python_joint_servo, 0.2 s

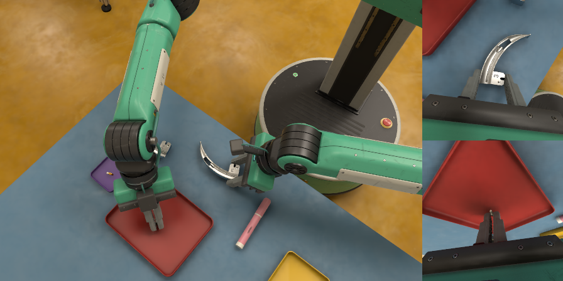R joints 69 25 -65 58 -102 64 -25, 824 -164 828, 32 40 -86, -77 63 0, 4. L joints 78 17 -92 87 -102 53 3, 633 -91 819, 18 -47 -86, -93 -37 1, 42. Torso joints 568. Camera 915 35 1610, -36 -24 -90, -57 82 0
right.servo_j([1.202, 0.443, -1.138, 1.018, -1.772, 1.115, -0.437])
right.gripper.move(0.004)
left.servo_j([1.363, 0.297, -1.613, 1.514, -1.787, 0.924, 0.047])
left.gripper.move(0.042)
torso.move(0.568)

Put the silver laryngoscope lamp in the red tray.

right.gripper.move(0.006)
left.servo_j([1.361, 0.296, -1.615, 1.513, -1.789, 0.922, 0.047])
left.gripper.move(0.057)
